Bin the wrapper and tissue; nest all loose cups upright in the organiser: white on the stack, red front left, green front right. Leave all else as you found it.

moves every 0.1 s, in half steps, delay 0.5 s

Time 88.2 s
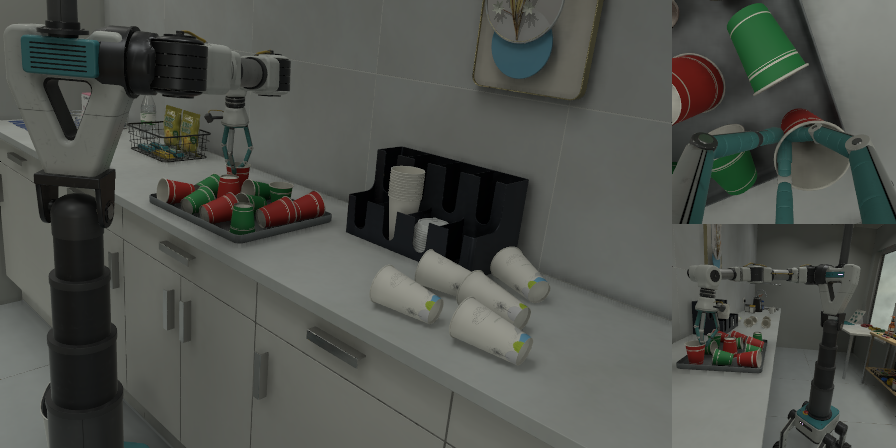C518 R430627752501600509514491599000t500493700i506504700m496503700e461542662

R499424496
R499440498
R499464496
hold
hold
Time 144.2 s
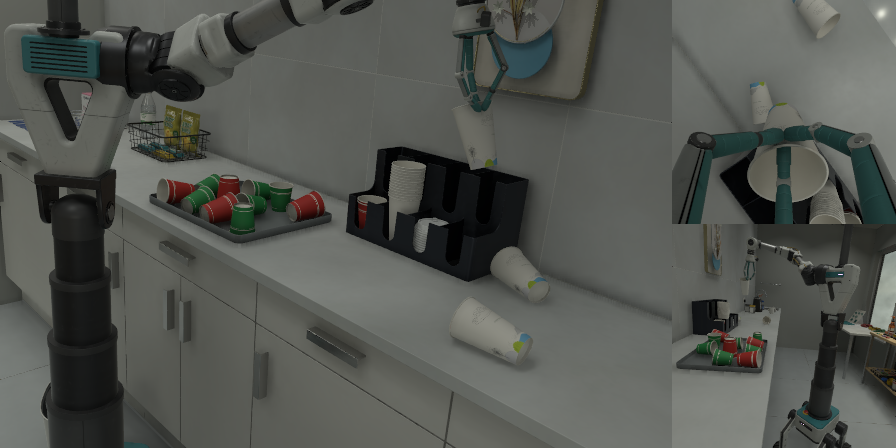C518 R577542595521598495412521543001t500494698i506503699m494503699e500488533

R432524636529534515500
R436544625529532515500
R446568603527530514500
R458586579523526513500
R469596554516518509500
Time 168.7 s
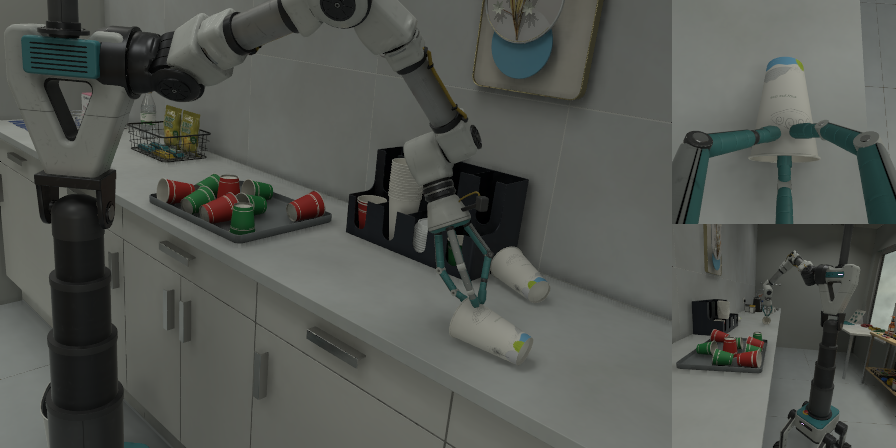C518 R576627533537586466410526465011t500490699i512507700m491506700e500492529

R518456482
R523448478500502500500
R526448474m505498498
R529448471
R529448471t500502499i496498499m504498498
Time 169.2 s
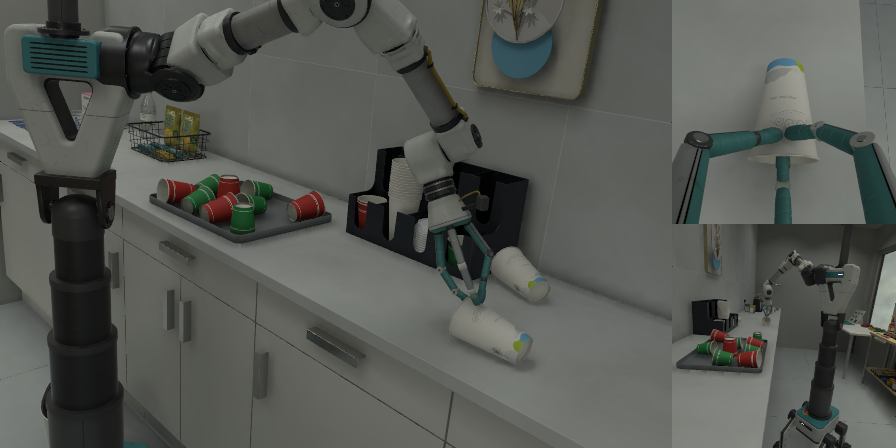C518 R576626533537586466410526465005t500492698i507502698m490505700e500492528

R524438476i497499500e486502477
R517430484t500501500i498500500m503498499e482496478
R507432492t500500501i499500500m502499500
R502442499
R498462499t500502500i498500500
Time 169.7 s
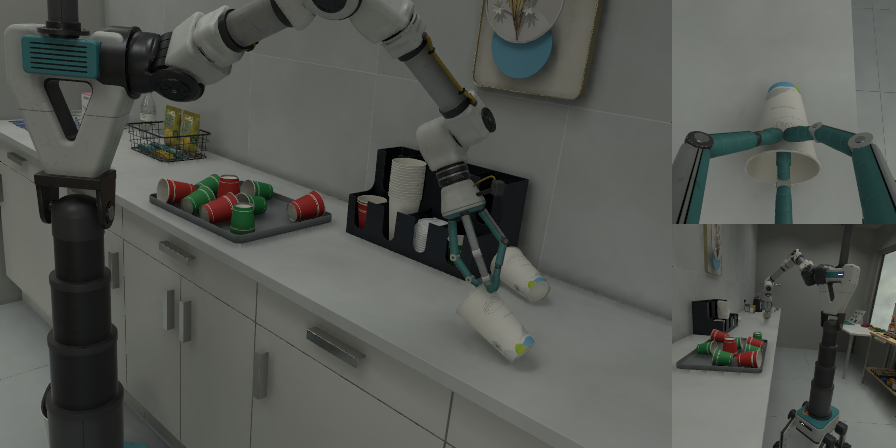C518 R581617528537586466409525466002t500493698i506502697m493504699e496489525

Ri497500499m503498499
hold
Ri497499499m504497499
hold
hold
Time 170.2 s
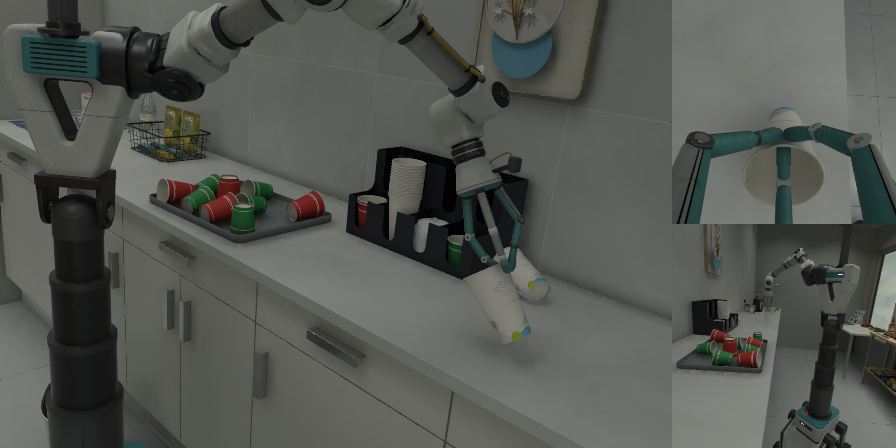C518 R585604525537586466409525466002t500492699i506502698m494503699e491486521

R495484511
R492468521502502499500t500502499
R487438538504506499500
R482412555507508498500
R476384572509512497500
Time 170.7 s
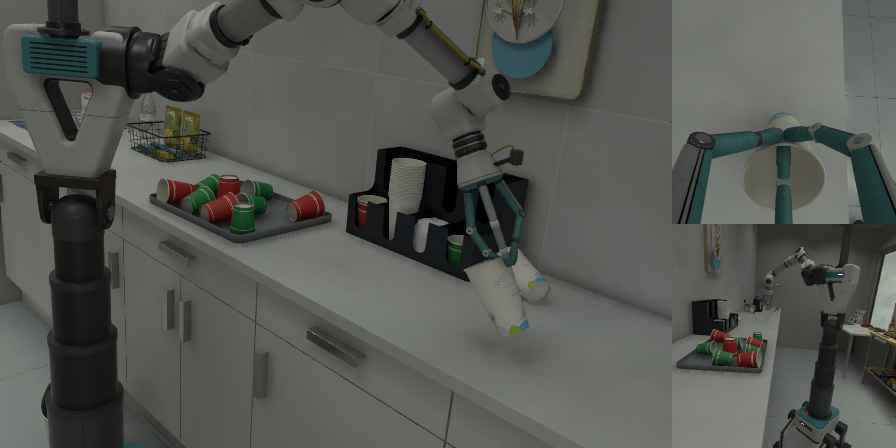C518 R585602524537586466409525466001t500493699i506503698m494503699e490485521

R474368582509512497500e471452514
R473370584511514497500e476484489
R475378576511512497500e487524459
R478386568514514496500e500548450
R477380570516518496500t500503499i496499499m503497498e511556457
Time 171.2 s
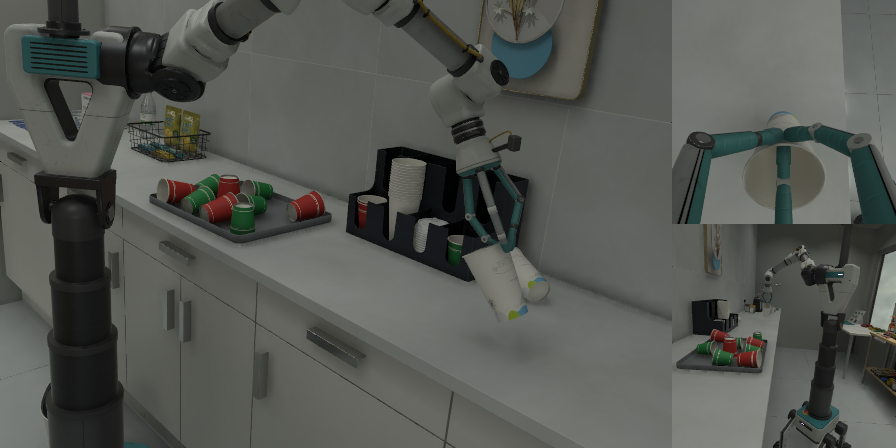C518 R584595529537587467409527469001t500493698i506502698m494503699e488481521

R474370580518522495500m504496498e525560472
R471366591520526496500i495498498e544568486
R468374599523530494500e557568504
R466396607525534495500e558544528
R463422618526536495500e553516547
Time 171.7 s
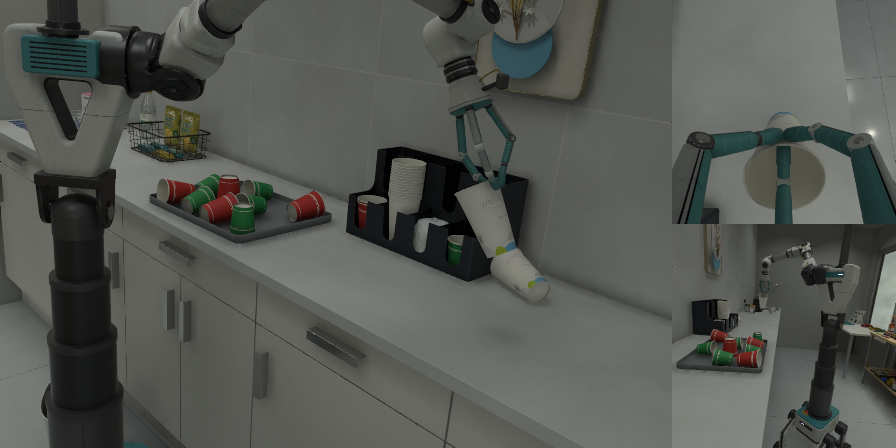C518 R579570545536588470407531479001t500493698i506502698m494503699e481477518

R458450636528540496500
R453472651530542496500
R448490660534546498500
R447496664536548498500
R447498666538552499500m505497498e543490582
